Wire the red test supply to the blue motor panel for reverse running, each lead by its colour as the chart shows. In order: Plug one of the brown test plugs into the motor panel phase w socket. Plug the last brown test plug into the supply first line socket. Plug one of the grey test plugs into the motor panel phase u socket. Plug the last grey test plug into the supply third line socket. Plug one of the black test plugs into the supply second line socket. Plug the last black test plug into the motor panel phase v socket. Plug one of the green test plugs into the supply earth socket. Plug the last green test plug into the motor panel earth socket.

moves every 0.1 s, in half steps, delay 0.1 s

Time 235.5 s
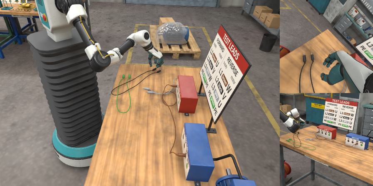C538 R523673557493600497597508524026t515526624i524567625m506568625r490540566l479539560e446636496

R460500580504408496500
R460498580506408496500
R460498580506408496500
R460498580506408496500
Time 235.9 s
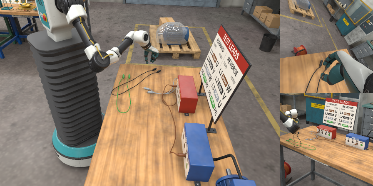C538 R516673571498600496567504574026t515526624i524567625m506568625r490540566l479539560e446638499

R462500578506412498500
R466500572506420500500
R474500556504436500500
R482498538504456500500
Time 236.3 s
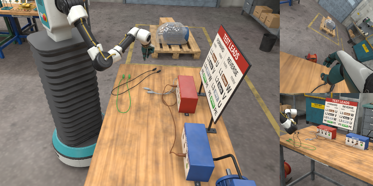C538 R510674584500600499522501598026t515526624i524567625m506568625r490540566l479539560e448643510

R490498520502478500500
R494496508
hold
hold
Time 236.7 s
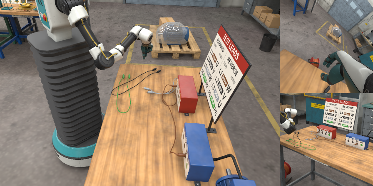C538 R509674587501600500512500599026t515526624i524567625m506568625r490540566l479539560e449643513

hold
B499499499
B497494497
B494488495
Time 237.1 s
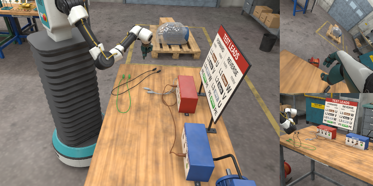C538 R509673586500600500512500599026t515526624i524567625m506568625r490540566l479539560e449643511

B491482492
B487476488
B484470485
B482467484
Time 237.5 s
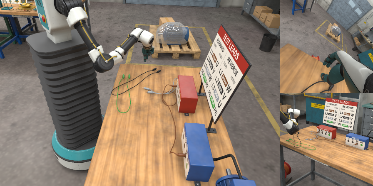C538 R512674571500600500515500599026t515526624i524567625m506568625r490540566l479539560e449643498

B481464483
B479462482
B479461481
B479462481
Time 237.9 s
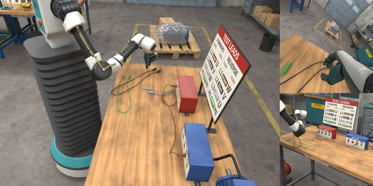C538 R514674547500600500520500598026t515526624i524567625m506568625r490540566l479539560e449643478

B480463482
B481466484
B484470486
B486474487
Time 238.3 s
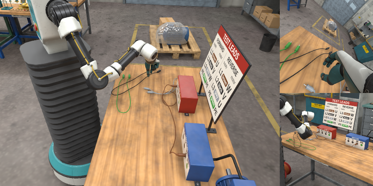C538 R516674525500600500525500597026t515526624i524567625m506568625r490540566l479539560e447643460

B489479490
B492485493
B496492496
hold
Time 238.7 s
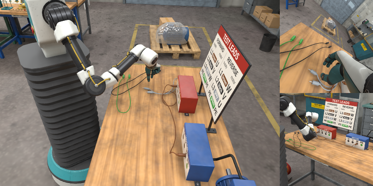C538 R516673514500600500527500596026t515526624i524567625m506568625r490540566l479539560e446644451

hold
hold
hold
hold
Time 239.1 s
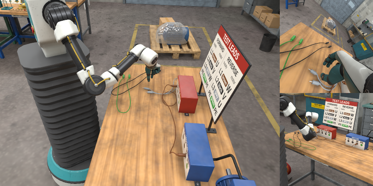C538 R516673515500600500527500596026t515526624i524567625m506568625r490540566l479539560e446643451

hold
hold
hold
hold
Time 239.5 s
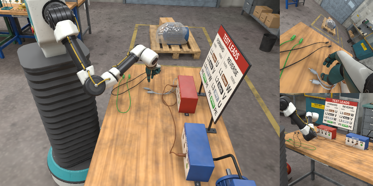C538 R516674515500600500527500596026t515526624i524567625m506568625r490540566l479539560e446643451

R496508502500502500500
R492522502500504500500
R488540504500508500500
R486552506500510500500
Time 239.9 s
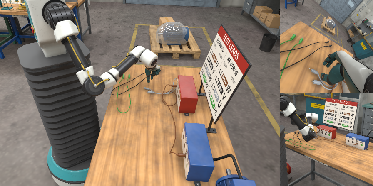C538 R515677515500600500530500596026t515526624i524567625m506568625r490540566l479539560e444645452

R486556506500508500500
R488556504500506500500
R492546504
R496538502
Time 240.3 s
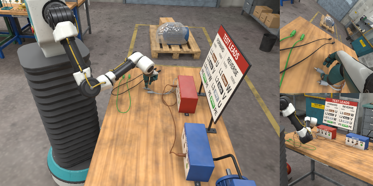C538 R513688516500600500534500594026t515526624i524567625m506568625r490540566l479539560e438649455

R498524502
R498516502498502500500
R498506502
hold
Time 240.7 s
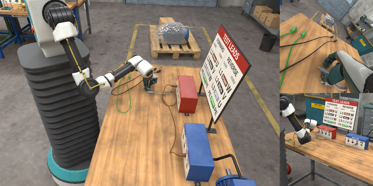C538 R513692516500600500535500594026t515526624i524567625m506568625r490540566l479539560e437650457

hold
Rt500504500i500495500m500495500
hold
Rt500504500i500495500m500495500
Rt500504500i500495500m500495500
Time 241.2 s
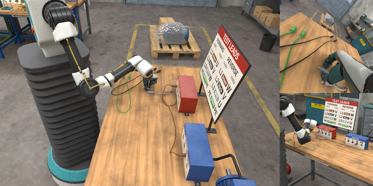C538 R513692516500600500535500594019t515529624i524563625m506563625r490540566l479539560e437650457

Rt500504500i500495500m500495500
Rt500504500i500494500m500495500
Rt500502500i500494500m500495500
Ri499498499m500499499
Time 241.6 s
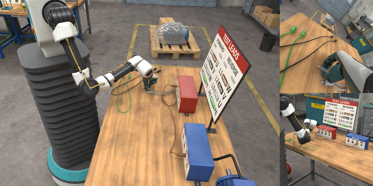C538 R513692516500600500535500594011t515532625i524558626m506558626r490540566l479539560e437650457

Rt500508497i499497498m500498498r500500499l500500499
Rt501513496i498496498m500496498r500500497l501500497
R500490502t501514496i499495498m499495498
R500476502i499494498m499494497r500500497l501500497
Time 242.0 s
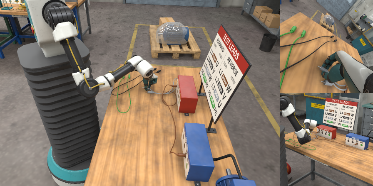C538 R513692516500600499535501594009t515533624i524557625m507558625r490540564l479539558e437650457

R502452494500506500500i499493498m499493497r500500497
R504428480500516500500r500500497l500500498
R508430458500536500500r500500497l500500498
R512454432500558500500
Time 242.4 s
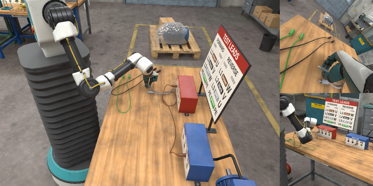C538 R514683513500600499540501591009t515533624i524557626m506558625r491540560l479540555e439646449

R514482412500574500500m500494497r500501497l500501498
R516492402500580500500
R518494404500580498500
R518494406500580498500r499501499l500501499
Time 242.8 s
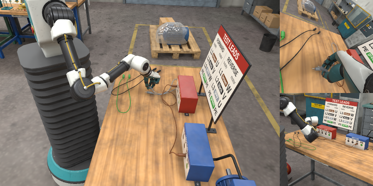C538 R517679497500600500577501564009t515533624i524557626m506558625r491541557l479541552e435634431

R518494406500580500500
R518494404500582500500
R520494402498582500500r500502499l500501499
R518494400498584500500
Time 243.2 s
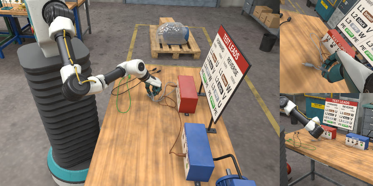C538 R520678479500600500598500518009t515533624i524557626m506558625r490542557l478541552e435622421

R518492402498582500500
R518492402500582500500
R518492400500582500500
R516492398498582500500
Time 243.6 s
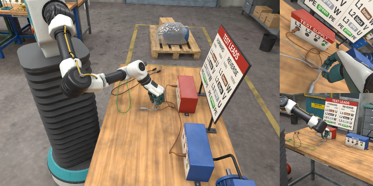C538 R524677460500600500594500466009t515533624i524557626m506558625r490543556l478542551e440612416

R514492398498582500500
R514492398498582500500
R512490398500580500500
R510490396500580500500
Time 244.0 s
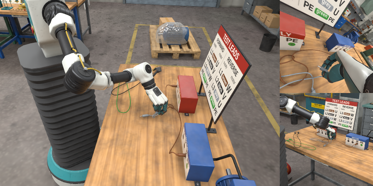C538 R527677441500600500564500424009t515533624i524557626m506558625r490543556l478542551e444609417

R508488394498580500500
R506490392498580502500
R512496398498572500500
R526508412500558500500
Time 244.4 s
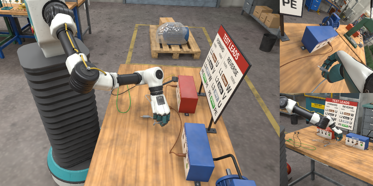C538 R529675421500600500519500402009t515533624i524557626m506558625r490543556l478542551e448613421

R534522436500542500500
R534526466500524502500
R526522490498510500500
R514512500
